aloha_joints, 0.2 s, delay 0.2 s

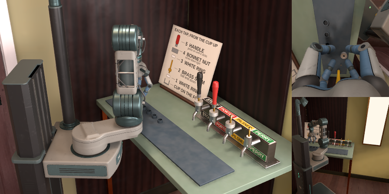R joints -24 -65 -6 124 1 63 -83, 220 345 140, 1 -1 -100, -99 16 -1, 49, tips 0 -34 158, 34 0 157, 0 34 157, -34 0 157. Torso joints 567. Base. Camera 382 -1356 1011, -6 88 -46, 100 6 -2
[-0.422, -1.126, -0.102, 2.157, 0.011, 1.097, -1.444, 0.31, 0.000, -0.034, 0.158, 0.034, 0.000, 0.157, 0.000, 0.034, 0.157, -0.034, 0.000, 0.157, 0.567, 0.000, 0.000, 0.000]

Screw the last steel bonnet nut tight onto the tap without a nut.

[-0.533, -1.142, 0.040, 2.151, -0.007, 0.951, -1.369, 0.31, 0.000, -0.034, 0.158, 0.035, 0.000, 0.157, 0.000, 0.034, 0.157, -0.034, 0.000, 0.157, 0.566, 0.000, 0.000, 0.000]
